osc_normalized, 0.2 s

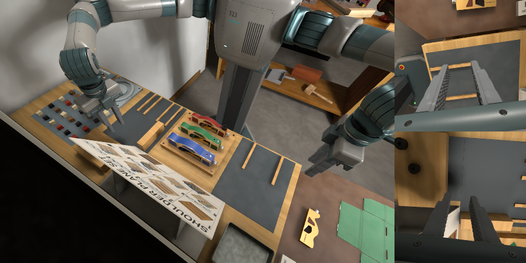R 670 -246 113, -1 1 -100, -99 10 1, 34. L 492 407 169, 0 0 -100, 100 -2 0, 40. Base. Camera 870 210 649, -51 -28 -81, -51 86 3

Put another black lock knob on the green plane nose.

[0.239, -0.110, -0.033, -0.010, 0.006, 0.293, 0.47, 0.000, 0.000, 0.000, 0.000, 0.000, 0.000, 0.38, 0.000, 0.000, 0.000]
